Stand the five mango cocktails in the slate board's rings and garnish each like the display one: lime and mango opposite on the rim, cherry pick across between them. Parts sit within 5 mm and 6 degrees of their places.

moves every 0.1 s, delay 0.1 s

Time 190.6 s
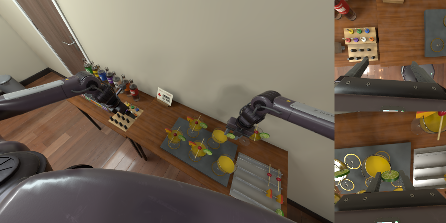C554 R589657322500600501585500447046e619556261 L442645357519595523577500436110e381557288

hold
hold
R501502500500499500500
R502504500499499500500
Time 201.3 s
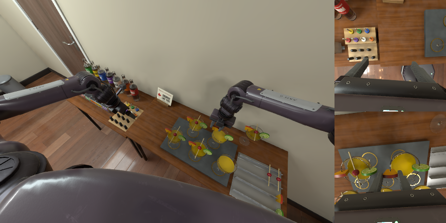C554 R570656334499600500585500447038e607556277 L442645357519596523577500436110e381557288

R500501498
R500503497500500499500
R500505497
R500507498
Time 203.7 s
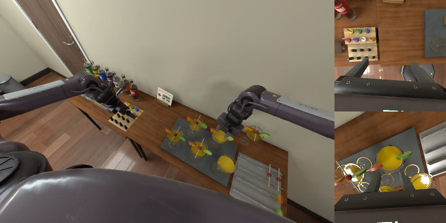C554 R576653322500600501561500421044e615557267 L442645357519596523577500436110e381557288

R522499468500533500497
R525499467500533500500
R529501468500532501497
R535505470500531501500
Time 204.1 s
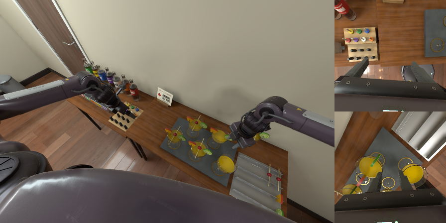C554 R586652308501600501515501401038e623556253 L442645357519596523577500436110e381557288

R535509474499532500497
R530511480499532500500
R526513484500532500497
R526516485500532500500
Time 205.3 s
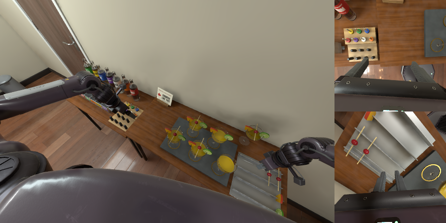C554 R626674284500600500402500478023e629558226 L442645357519596523577500436110e381557289

R530520483500532500500
R530520483501533500500
R528518484501530499500
R523515486500526499500
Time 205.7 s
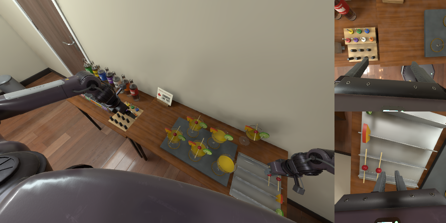C554 R639683277500600500404500527023e629560224 L442645357519596523577500436110e381557289

R516510490500519500500
R509505494500511500500
R504502498
R500500499500501500500
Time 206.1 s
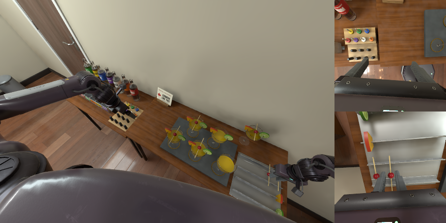C554 R646687273500600500413500549023e628562225 L442645357519596523577500436110e381557289

hold
hold
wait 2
R499504499500500500496
R498510499
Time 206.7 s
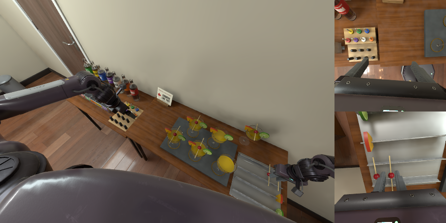C554 R646687273500600500413500550023e628563225 L442645357519596523577500436110e381557289

R498515499
R499517500
R500517499501500500496e497509514
R500514499e497507511
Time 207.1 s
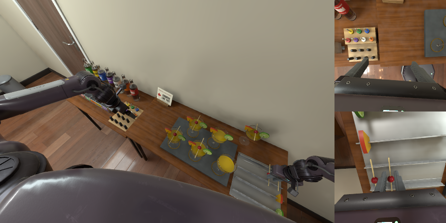C554 R646693273500600500414500550019e627566228 L442645357519596523577500436110e381557289

R500506500500500499496e498506507
hold
R499499499500500500497
hold
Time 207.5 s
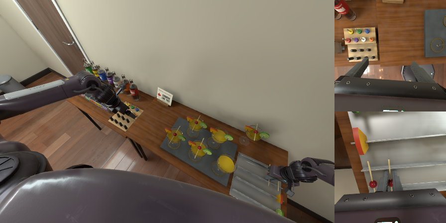C554 R646697273500600500414500550011e626568231 L442645357519596523577500436110e381557289

R500499499500500500497
hold
R499499499
R499497499
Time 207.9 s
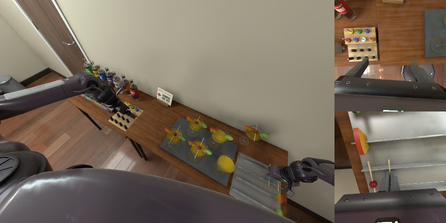C554 R646697273500600500414500550003e626568231 L442645357519596523577500436110e381557289

R499487499
R499475499500500500506
R500461499500498500500
R500451499500494500500
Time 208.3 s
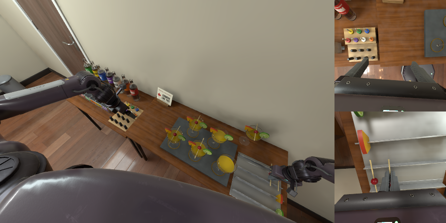C554 R646694273500600500414500550003e627565227 L442645357519596523577500436110e381557289

R499448499500483500500
R499448499500472500500
R499448499500468500500
R498449499500467500500
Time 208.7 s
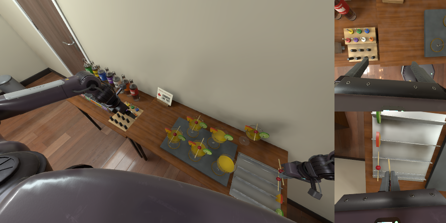C554 R646670273501600501404500528003e629554216 L442645357519596523577500436110e381557289

R495453503499467500500
R492459507499467500500
R486467512500467500500
R480475517500468500500
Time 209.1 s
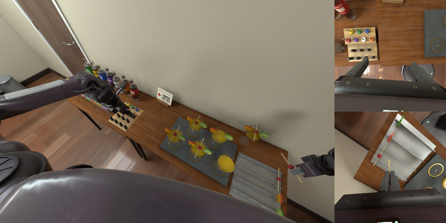C554 R645652274501600500401501485003e628549209 L442645357519596523577500436110e381557289

R473483523499468500500
R468490528499468500500
R465496531500468500500
R462499533500468500500e502505535
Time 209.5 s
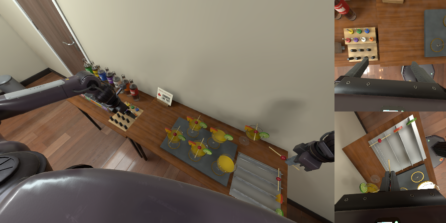C554 R633642285500600500424500435003e629551215 L442645357519596523577500436110e381557289

R461499534500468500500
R462498534501468500500
R462500533500468500500
R462500533500468500500e492502545
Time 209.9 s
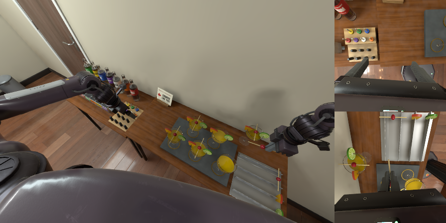C554 R617642300500600500464500407003e629553230 L442645357519596523577500436110e381557289

R461499534500468500500e489493547
R462499534501468500500e486487547
R463500533500468500500e482487545
R464501531500468500500
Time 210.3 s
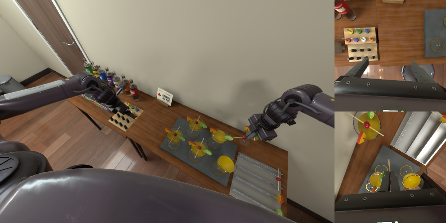C554 R601642315500600500513500401003e625551249 L442645357519596523577500436110e381557288

R468505528500468500500
R474512523500468500500
R480521518501468500500
R485527513501469501500
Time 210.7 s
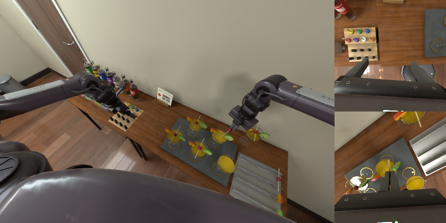C554 R588644327501600499553499415003e617550266 L442645357519596523577500436110e381557288

R492526506500476501500
R497521502501484500500
R500512499501492500500
hold
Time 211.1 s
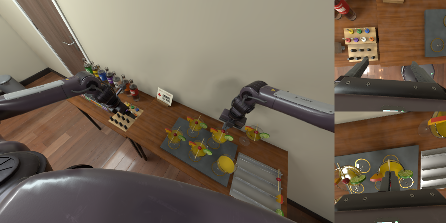C554 R583655333500600499582500443003e612554272 L442645357519596523577500436110e381557288

R501499498500500500500
hold
hold
hold
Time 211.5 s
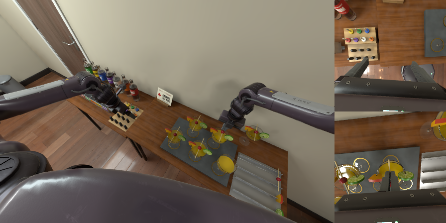C554 R583657333500600500585500447003e611555272 L442645357519596523577500436110e381557288

hold
hold
R501499498
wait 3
R501504499
R501509499
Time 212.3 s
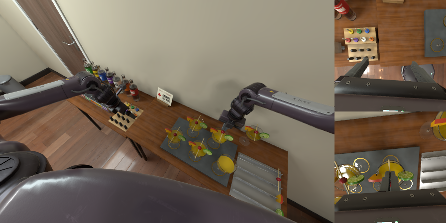C554 R583657333500600500585500447003e612555272 L442645357519596523577500436110e381557288

R501513499
R500514499e493505507
R500512499
R500509499501499500512
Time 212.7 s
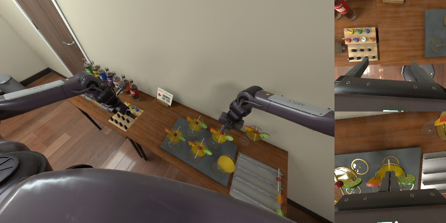C554 R583661333500600500585500447003e610557274 L442645357519596523577500436110e381557288

R501505498
R501501498500500501500
hold
hold
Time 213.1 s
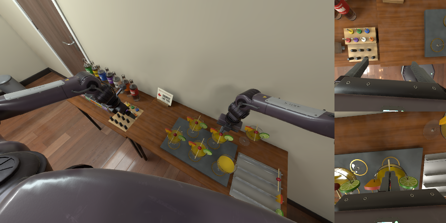C554 R583665333500600500585500448003e610558274 L442646357519596523577500436110e381557288

hold
R500497499
R500486499
R501475497500501500540
